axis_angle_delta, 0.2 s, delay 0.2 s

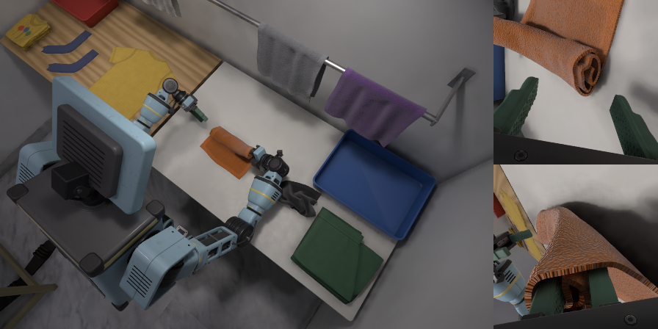R 587 -130 62, 5 86 -51, -18 -49 -85, 21. L 591 139 86, 0 -81 -59, 6 59 -81, 74. Base. Camera 213 -483 1267, 25 25 -94, 61 -79 -5

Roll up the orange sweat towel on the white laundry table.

right position: 0.0 0.0 0.0; rotation: -0.65 0.76 -0.02 0.1; gripper: 2.1
left position: 0.0 -3.5 -0.6; rotation: -0.07 0.84 0.54 37.8; gripper: 8.2
base: 0.0 0.0 0.0
